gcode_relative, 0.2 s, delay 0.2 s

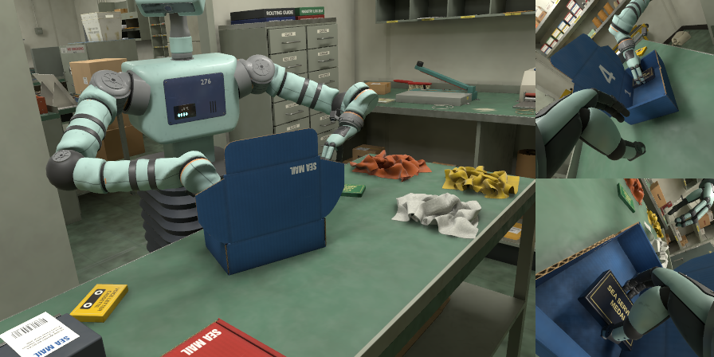R 474 -76 42, 20 -2 -98, 12 99 0, 53, tips 12 5 104, 18 70 105, 3 71 105. L 461 197 147, -1 -16 -99, -36 92 -14, 44, tips 12 -11 104, 18 -67 105, 4 -67 105. Base. Camera 1337 -525 510, -81 49 -32, 53 84 -7

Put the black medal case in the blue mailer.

T1 G91 G1 X0.1 Y0.3 Z-0.8 A0.0 B0.0 C0.0 S38.3
